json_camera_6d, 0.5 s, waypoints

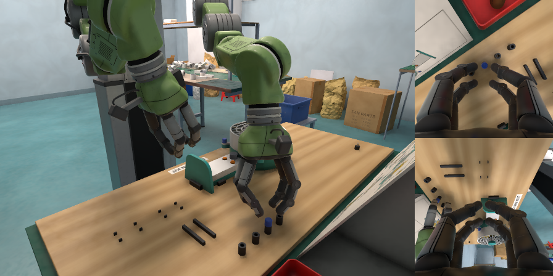R -51 13 509, 27 78 56, -67 -26 69, 4, tips 18 -10 147, 18 10 147, -18 10 147, -18 -10 147. L 108 123 479, 5 99 11, -99 7 -11, 22, tips 19 19 146, 18 -19 147, -18 -19 147, -18 18 146. Base. Camera 351, -2 -93 -37
{"right": {"position": [-0.051, 0.013, 0.509], "rotation": [-0.690, 0.563, -0.455, -0.671, -0.262, 0.694], "gripper": 0.004, "thumb": [0.018, -0.010, 0.147], "index": [0.018, 0.010, 0.147], "middle": [-0.018, 0.010, 0.147], "ring": [-0.018, -0.010, 0.147]}, "left": {"position": [0.108, 0.123, 0.479], "rotation": [0.120, 0.107, -0.987, -0.991, 0.066, -0.113], "gripper": 0.022, "thumb": [0.019, 0.019, 0.146], "index": [0.018, -0.019, 0.147], "middle": [-0.018, -0.019, 0.147], "ring": [-0.018, 0.018, 0.146]}, "base": [0.000, 0.000, 0.000]}

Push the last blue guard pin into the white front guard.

{"right": {"position": [-0.051, 0.013, 0.509], "rotation": [-0.690, 0.562, -0.455, -0.671, -0.262, 0.694], "gripper": 0.004, "thumb": [0.018, -0.010, 0.147], "index": [0.018, 0.010, 0.147], "middle": [-0.018, 0.010, 0.147], "ring": [-0.018, -0.010, 0.147]}, "left": {"position": [0.108, 0.143, 0.487], "rotation": [0.120, 0.109, -0.987, -0.991, 0.066, -0.113], "gripper": 0.022, "thumb": [0.019, 0.018, 0.146], "index": [0.018, -0.019, 0.147], "middle": [-0.018, -0.019, 0.147], "ring": [-0.018, 0.019, 0.146]}, "base": [0.000, 0.000, 0.000]}
